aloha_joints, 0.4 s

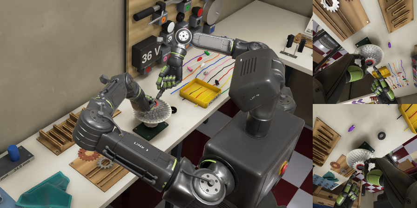R joints 93 53 -88 83 131 -83 116, 491 -168 200, -12 97 -21, -11 -22 -97, 0, tips 33 78 95, 29 108 122, 5 41 64, -10 37 59, -22 37 54. L joints 110 20 -111 91 135 -43 149, 483 -108 201, 7 -97 -22, 13 -21 97, 0, tips 32 -78 94, 28 -107 122, 5 -40 64, -10 -37 59, -22 -38 55. Torso joints 372. Base. Camera -210 768 1067, 47 -62 -63, -77 -64 5
[1.920, 0.351, -1.931, 1.583, 2.363, -0.742, 2.598, 0.00, 0.032, -0.078, 0.094, 0.028, -0.107, 0.122, 0.005, -0.040, 0.064, -0.010, -0.037, 0.059, -0.022, -0.038, 0.055, 1.625, 0.932, -1.532, 1.449, 2.284, -1.454, 2.032, 0.00, 0.033, 0.078, 0.095, 0.029, 0.108, 0.122, 0.005, 0.041, 0.064, -0.010, 0.037, 0.059, -0.022, 0.037, 0.054, 0.372, 0.000, 0.000, 0.000]

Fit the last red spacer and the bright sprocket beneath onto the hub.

[1.915, 0.371, -1.922, 1.598, 2.364, -0.737, 2.589, 0.00, 0.032, -0.078, 0.094, 0.028, -0.104, 0.123, 0.005, -0.040, 0.064, -0.010, -0.038, 0.059, -0.022, -0.037, 0.055, 1.624, 0.940, -1.526, 1.442, 2.291, -1.466, 2.021, 0.00, 0.033, 0.078, 0.094, 0.029, 0.109, 0.122, 0.005, 0.040, 0.064, -0.010, 0.037, 0.060, -0.022, 0.038, 0.054, 0.372, 0.000, 0.000, 0.000]
